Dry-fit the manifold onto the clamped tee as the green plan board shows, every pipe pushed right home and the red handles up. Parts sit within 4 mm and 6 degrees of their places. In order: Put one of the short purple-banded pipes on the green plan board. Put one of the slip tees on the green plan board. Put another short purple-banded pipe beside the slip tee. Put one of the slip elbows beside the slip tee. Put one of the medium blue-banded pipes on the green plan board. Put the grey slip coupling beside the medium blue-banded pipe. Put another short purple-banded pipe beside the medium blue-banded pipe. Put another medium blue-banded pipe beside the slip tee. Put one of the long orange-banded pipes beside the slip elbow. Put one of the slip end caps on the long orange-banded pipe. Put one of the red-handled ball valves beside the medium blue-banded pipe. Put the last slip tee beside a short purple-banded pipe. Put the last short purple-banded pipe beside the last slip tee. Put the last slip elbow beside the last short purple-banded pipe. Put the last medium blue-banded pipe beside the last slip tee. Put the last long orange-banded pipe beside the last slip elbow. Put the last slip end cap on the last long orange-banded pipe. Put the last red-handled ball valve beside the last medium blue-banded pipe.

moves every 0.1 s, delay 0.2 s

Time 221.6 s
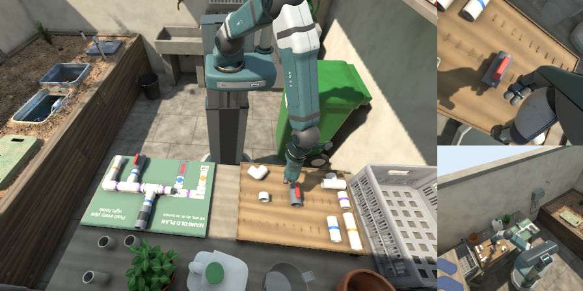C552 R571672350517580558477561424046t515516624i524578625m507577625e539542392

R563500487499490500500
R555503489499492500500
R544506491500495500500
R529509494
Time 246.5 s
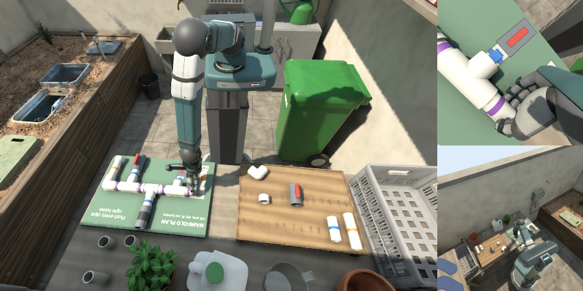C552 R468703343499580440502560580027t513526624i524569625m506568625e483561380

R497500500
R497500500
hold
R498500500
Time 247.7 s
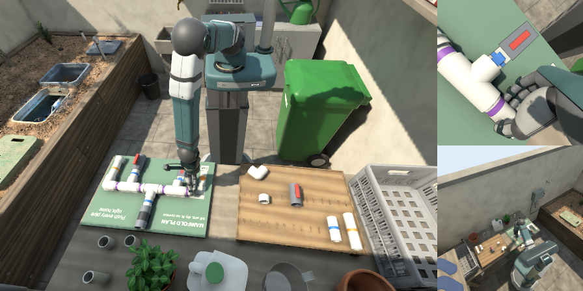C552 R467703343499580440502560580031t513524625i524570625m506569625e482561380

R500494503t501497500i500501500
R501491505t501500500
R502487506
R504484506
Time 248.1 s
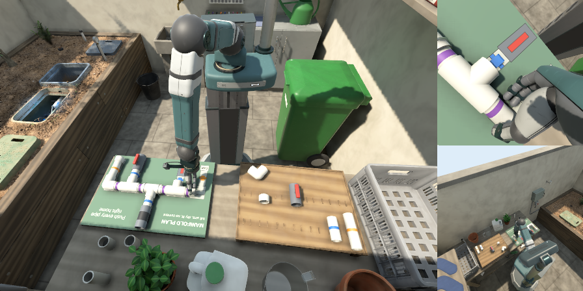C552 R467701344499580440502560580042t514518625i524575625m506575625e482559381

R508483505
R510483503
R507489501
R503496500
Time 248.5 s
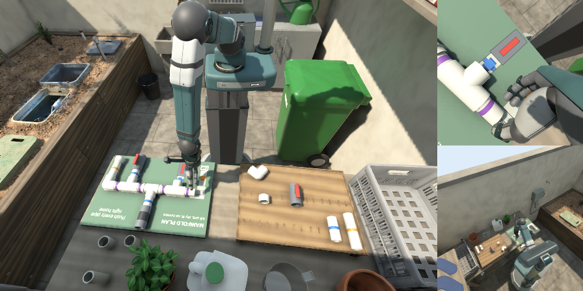C552 R469694347499580440502560580041t515519624i524574625m506575625e483553384

hold
hold
hold
R510497502500493500500t500497500i500503500m500503500
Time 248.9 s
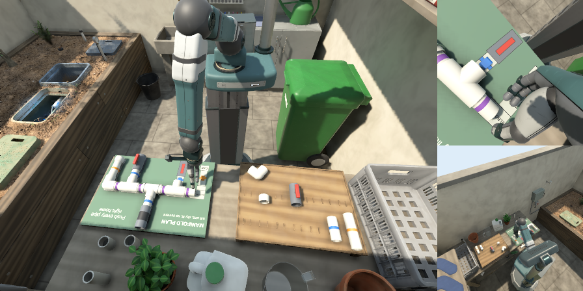C552 R470692347499580440502560580041t515519624i524574625m506575625e485550385

R520494504500484500500
R530491507500472500500
R535490508500463500500
R534489507500458500500
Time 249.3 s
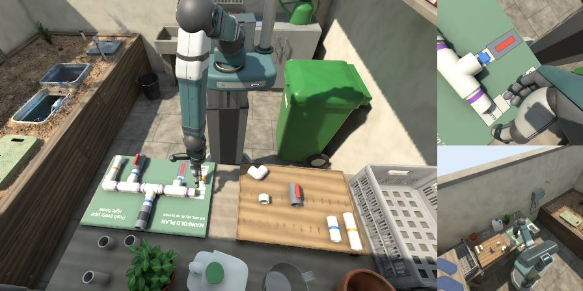C552 R476691348508580440489560579045t515517624i524577625m506577625e487549385

R532490506500456500500
R531491505500455500500
R530491505500456500500
R530491504500456500500
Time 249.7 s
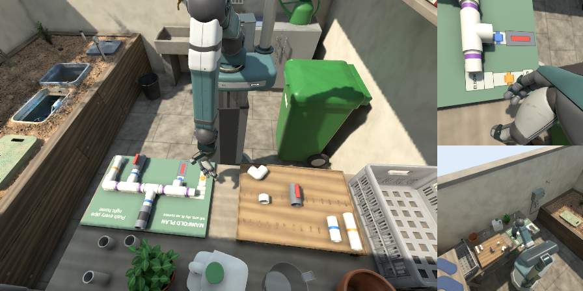C552 R491687351541580456446560559046t515516624i524577625m506578625e494544387

R530492504500455500500
R530491503500455500500
R532491503500456500500
R534491503500456500500
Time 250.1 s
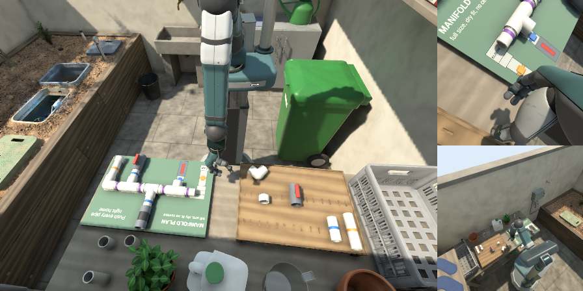C552 R505683355559580489421560514046t515516624i524577625m506578625e500540388

R537490504500456500500
R538490505500459500500
R538490506500464500500
R531491505500474500500
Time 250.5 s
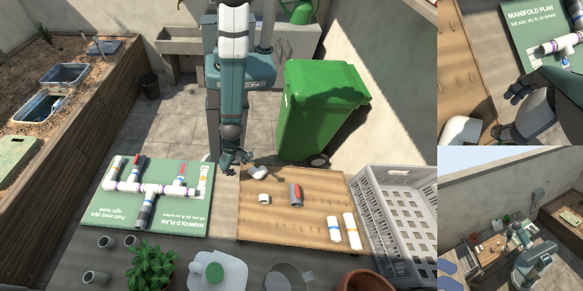C552 R520679358554580526428560465046t515516624i524577625m506578625e509538390

R522494503500483500500
R511497502500492500500
R504499501
hold
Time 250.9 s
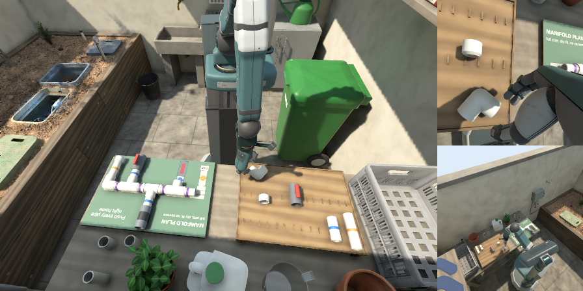C552 R531676360542580543444560443046t515516624i524577625m506578625e517536392

hold
R503514497
R506527495
R506531495
R505527497
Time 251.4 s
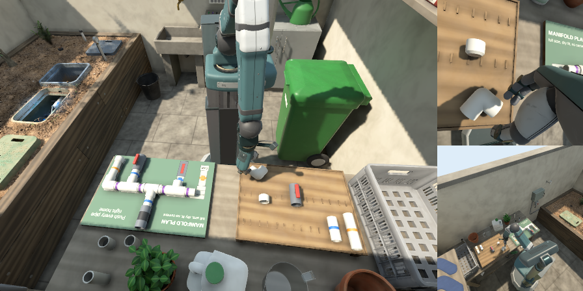C552 R532678360542580543444560443046t515516624i524577625m506578625e518537391

R503521500
R502515502
R502510502
R502508502
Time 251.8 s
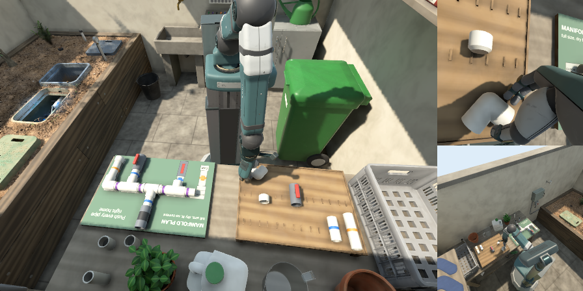C552 R534689359542580543444560443046t515516624i524577625m506578625e521546384

R501505501
R500503501
hold
hold
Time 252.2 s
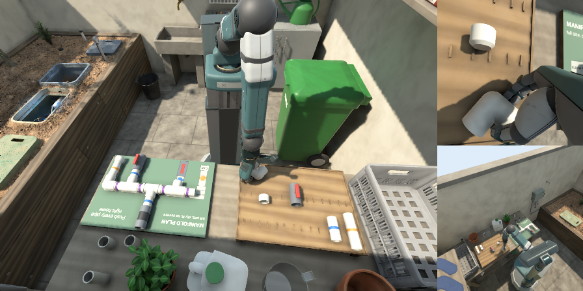C552 R535693359542580543444560443046t515516624i524577625m506578625e522549382

Rt500506500i500496500m500496500
hold
Ri500496500m500495500
Rt500505500i500496500m500495500
R500500500t500501500i500501500m501500500
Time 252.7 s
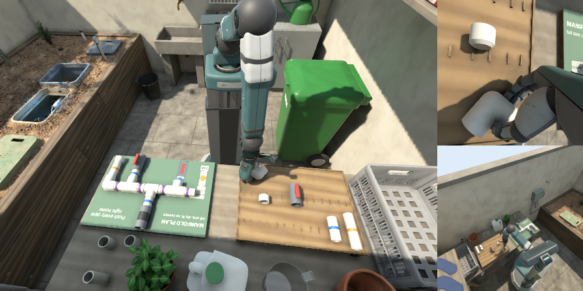C552 R535693360542580543444560443038t515520624i524574625m506574625e522549382

Rt501505499i500499500m500499499
Rt501511498i500497500m500497499
Rt501514497i499494499m499494498
Rt501512497
Rt501513497i499493498m500493498
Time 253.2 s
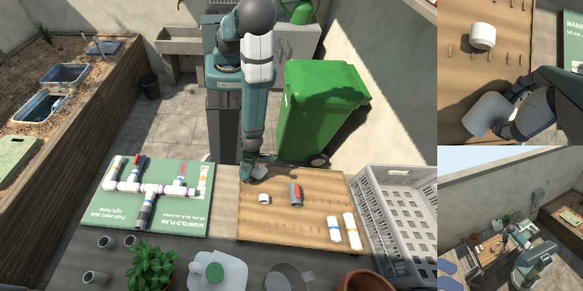C552 R535693360542580543444560443036t515522624i524573625m506573625e522549382

Ri500493499
hold
Ri500494499
R500499500
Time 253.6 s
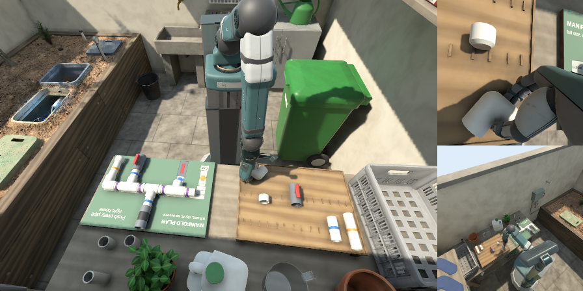C552 R535693360542580543444560443035t515522624i523572625m506573625e522549382

R497490499
R492481497500499500500
R475481491500494500500
R458488484500488500500
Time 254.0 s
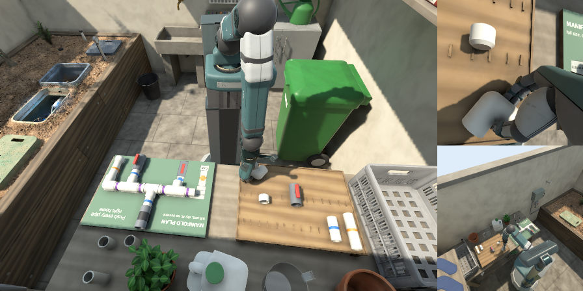C552 R534692359542580543444560443035t515522624i524572625m507573625e521548383

R445497477500482500500
R440505475500477500500
R438509475500474500500
R438512476500473500500
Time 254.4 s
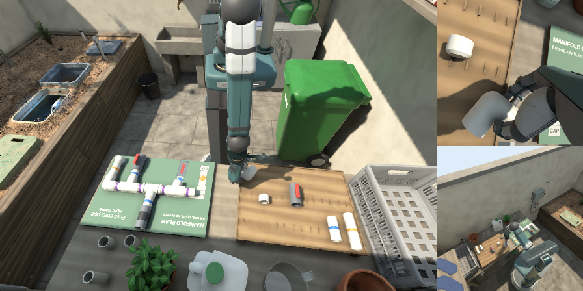C552 R519686353535580549454560435035t515522624i524572625m507573625e510546383

R441515478500475500500
R446518480500479500500
R457522484500485500500
R469524489499491500500
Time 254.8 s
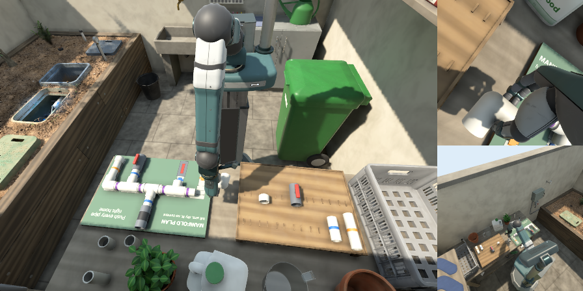C552 R492691344515580559480560423035t515522624i524572625m507573625e495555379

R482522495
R492517498
R499509500
R501503500
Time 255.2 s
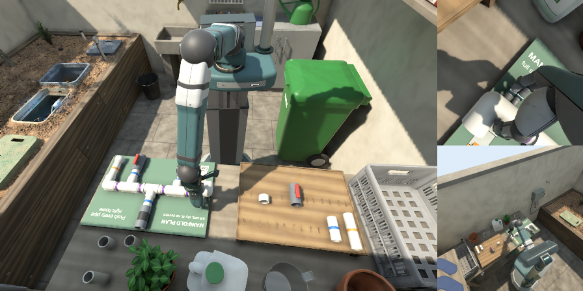C552 R478700339506580560492560421035t515522624i524572625m507573625e487566376

hold
hold
R498500501500501500500
R495500503
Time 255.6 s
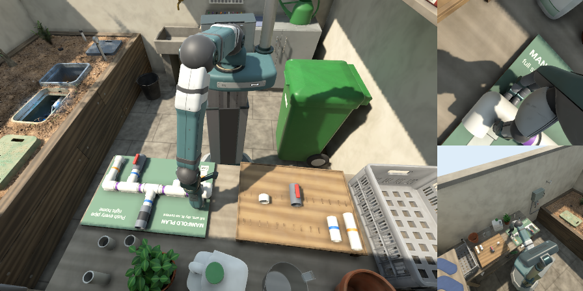C552 R478703338506580560492560420035t515522624i524572625m507573625e486569376

R494500503500501500500
R495500501
R496500500
R497500500
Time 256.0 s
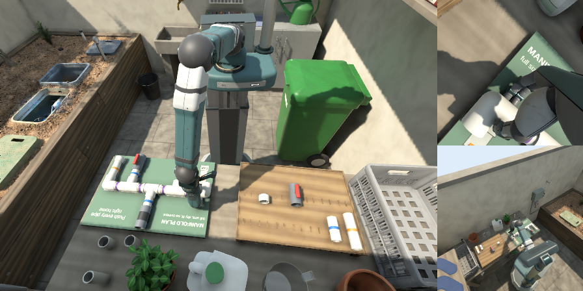C552 R476703339507580560491560420035t515522624i524572625m507573625e485568376

R498500499
hold
R499500498
R498500497
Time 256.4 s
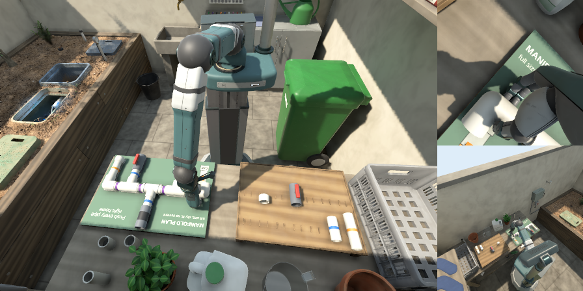C552 R475703339507580560491560421035t515522624i524572625m507572625e485569376

hold
R498500499
R498500501
R497499502
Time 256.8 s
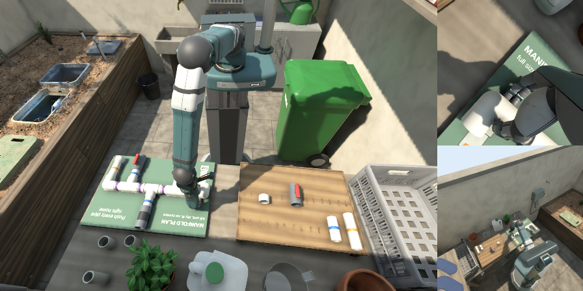C552 R474703338507580560491560421035t516522624i524572625m507572625e484569376

hold
R499500501
hold
hold
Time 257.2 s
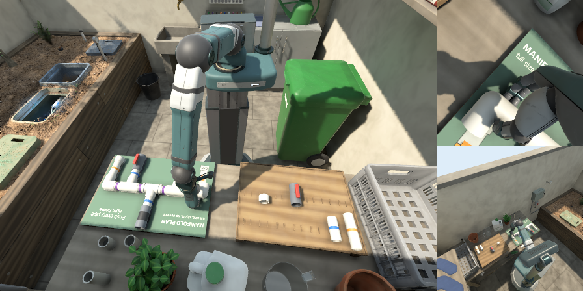C552 R473703339507580560491560420035t515522624i524572625m507572625e484569376

R497500501
R494499503500499500500
R493499503
R493500502
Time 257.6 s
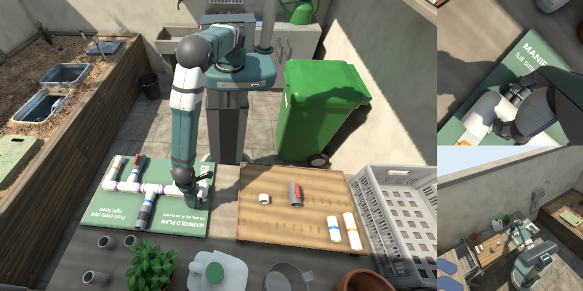C552 R473703339507580560491560421035t515522624i524572625m507572625e484569376

R494500502
R494500501
R495499501
R496500501
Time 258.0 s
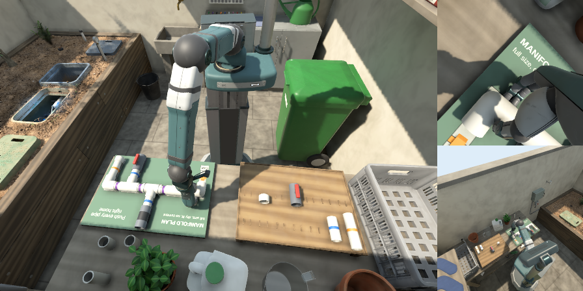C552 R470703340506580560491560420035t515522624i524572625m507572625e482569377

hold
hold
hold
R499499500t500506499i499497499m499497499
Rt499500500i499500500m500499500
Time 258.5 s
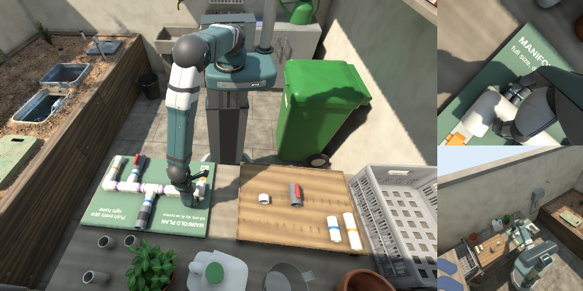C552 R469703340506580560492560420035t516522624i525572625m507573625e481569377

R499499500t500498500i500502500m500502500
R499499500t500496500i500504500m500504500
R500498499t500494500i500506500m500506500
R500496499t499494500
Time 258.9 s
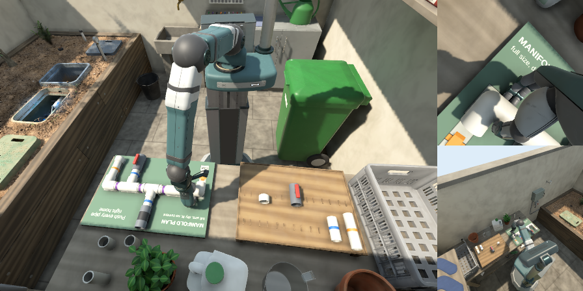C552 R469702340506580560492560420038t516521624i524574625m507574625e481569377

R500494497
R499491495
R497487494m499500500
R495484494
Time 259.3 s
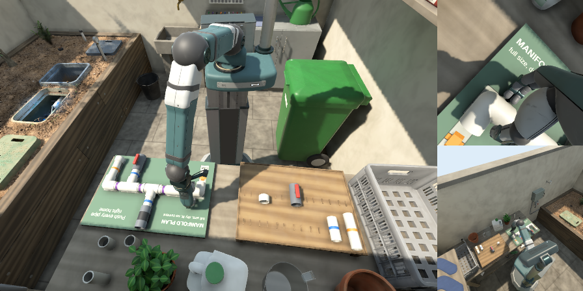C552 R469701339506580560491560420049t515515624i524579625m507579625e481568378

R492483496
R490483499
R493489500
hold
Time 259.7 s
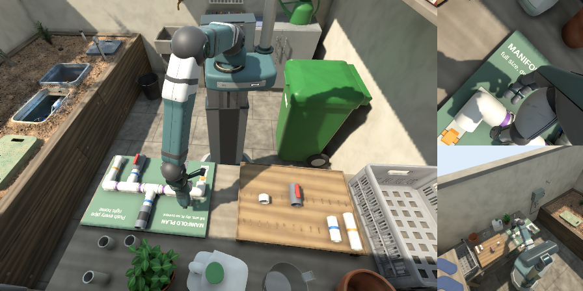C552 R466694337506580560491560420050t515514624i524579625m506579625e481565379

R500500500
hold
R500499500
R500493499500503500500
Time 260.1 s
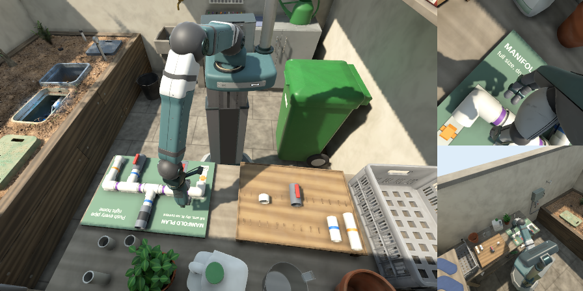C552 R465692337506580560491560420050t515514624i524579625m506579625e480563380

R500486498500507500500
R499484496500518500500
R497485496500529500500
R496487495500537500500
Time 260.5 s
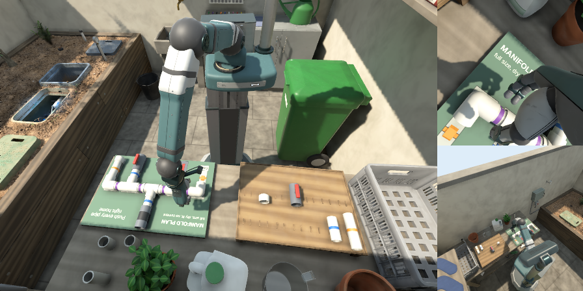C552 R465688337511580559486560421050t515514624i524579625m506579625e481561381

R497488495500541500500
R498490497500542500500
R498490498500542500500
R498490498500542500500
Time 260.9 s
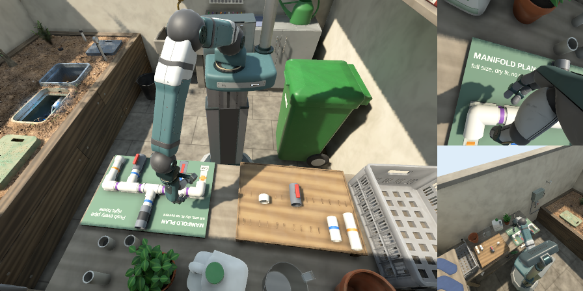C552 R465683334540580545447560440050t515514624i524579625m506579625e480557383

R499491498500542500500
R499491498500542500500
R500491498501542500500
R501490497500542500500
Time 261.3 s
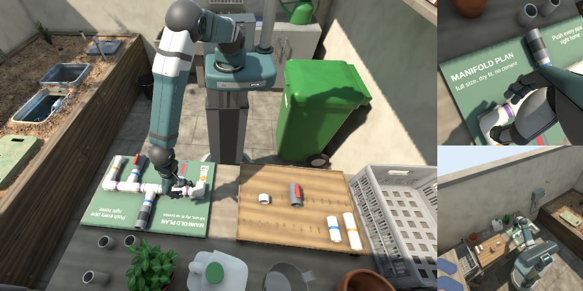C552 R465679332558580514422560481050t515514624i524579625m506579625e479553386

R502490497500542500500
R502489496500542500500
R502489496500541500500
R502489495500537500500
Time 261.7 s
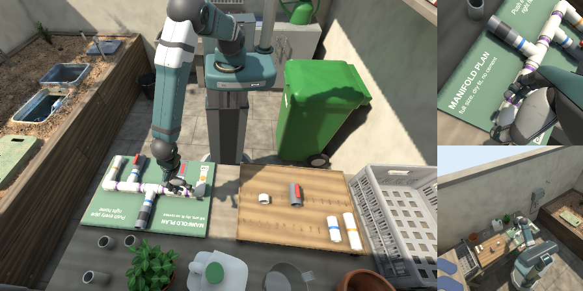C552 R466675330556580478425560529050t515514624i524579625m506579625e481548388

R502490495500530500500
R502494497500517500500
R501498499
hold
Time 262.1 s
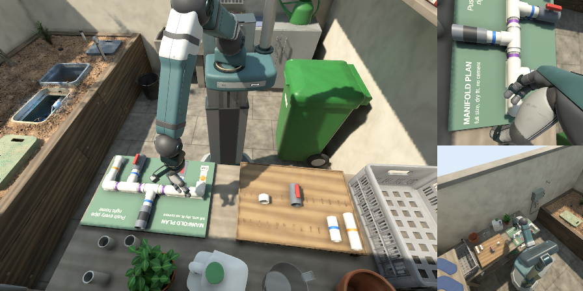C552 R466671327539580454447560560050t515514624i524579625m506579625e484544389

hold
B500500501
B497500509
B491500524
B485499541
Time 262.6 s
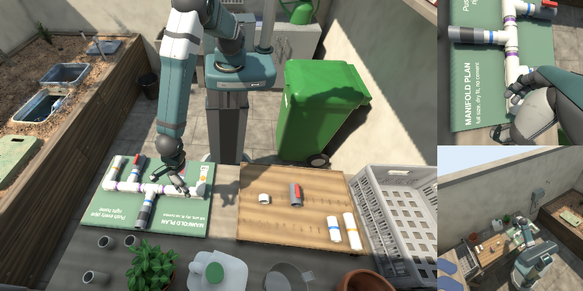C552 R466671327539580454448560561050t515514624i524579625m506579625e484544389

R502498502500500500500 B480499555
R502499501 B477499565
B475498570
B475498572
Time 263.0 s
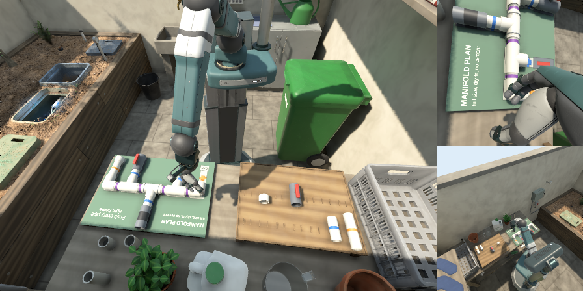C552 R481671328543580458442560555050t515514624i524579625m506579625e492544393

B476498567
B478499558
B483499546
B489499532
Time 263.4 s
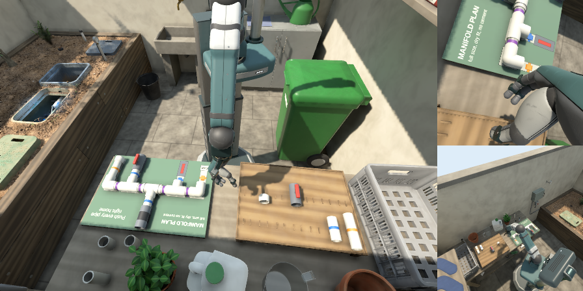C552 R509671336551580468432560542050t515514624i524579625m506579625e507544401

B496500516
R499501498 B505500512
B516500523
B528501542
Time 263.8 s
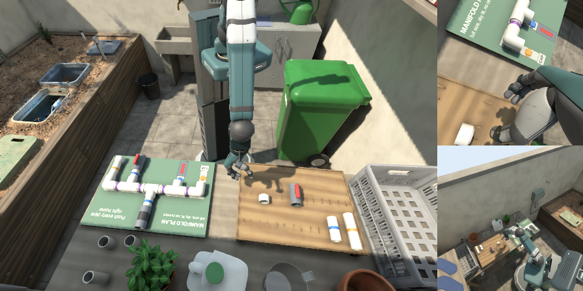C552 R522670342554580473428560535050t515514624i524579625m506579625e513544406

R503501499 B538502558
B544502566
R502500500 B545502566
B541502561
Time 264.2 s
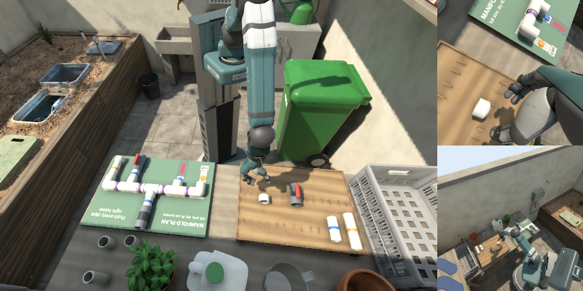C552 R541671335557580479425560528050t515514624i524579625m506579625e526544399

B533502551
B522501535
hold
R496499500
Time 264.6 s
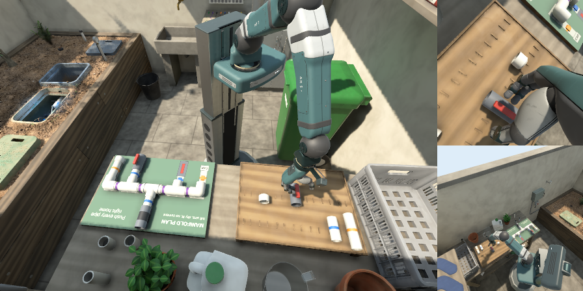C552 R576671329559580489421560514050t515514624i524579625m506579625e550544389

hold
hold
hold
hold
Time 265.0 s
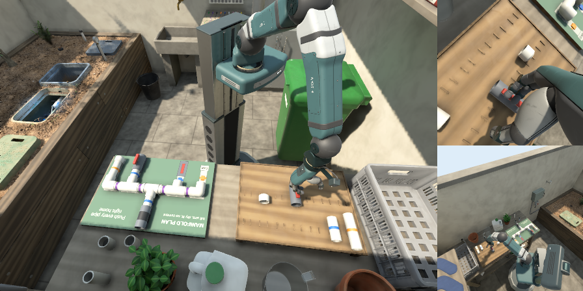C552 R580670329560580491421560512050t515514624i524579625m506579625e554544388

hold
hold
hold
R501500500
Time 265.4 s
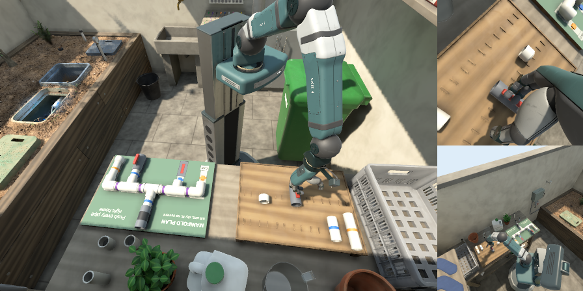C552 R580671328560580491421560512050t515514624i524579625m506579625e553544388

hold
R503501496t500505500i500495500m500495500
R510503490
R521507481500499500500t500505500i500495500m500495500
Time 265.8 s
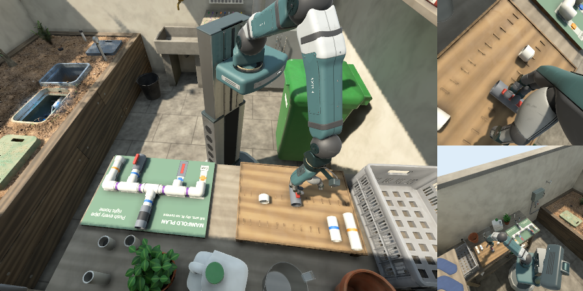C552 R580671328559580491421560512050t515514624i524579625m506579625e554544388

R530509472500498500500t500500501i499500500m501500500
R534510469500497500500t500504500i499498500m500498500
R532510470t500502500i500498500
R526508476499499500500t500505499m500497500
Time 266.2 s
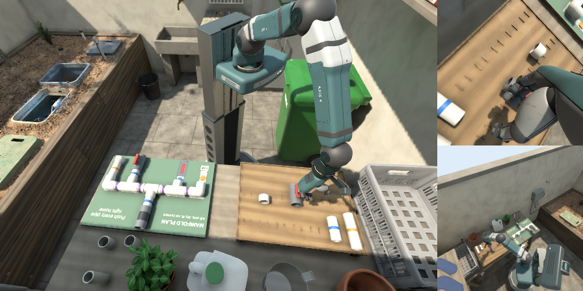C552 R588673321560580492421560511041t515519624i524575625m506574625e558551385

R519505483499499500500t500501500i500501500m500501500
R511503489i500499500m500500501
Rt500499500m500500501
R501500499i500499500m500499500
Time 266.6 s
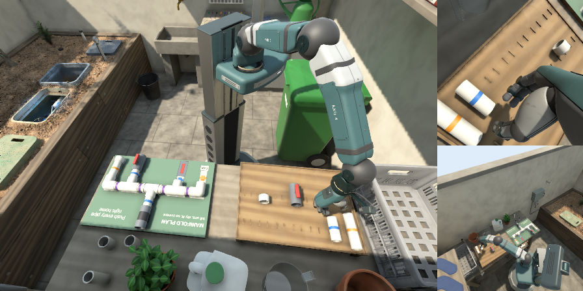C552 R600676311560580493421560509036t515522624i524573625m506573625e563563380

hold
hold
R500514496500500500500
R500527492
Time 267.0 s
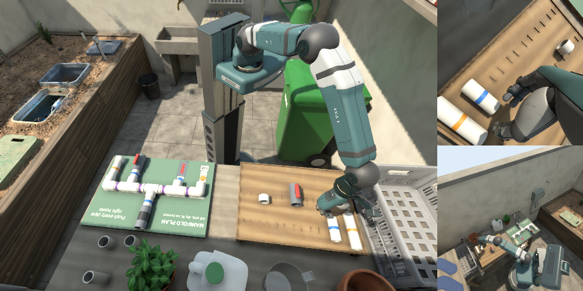C552 R601677310560580493421560509036t515521624i524572625m506572625e563565380

R500532492
R501526494
R501520498
R503515499
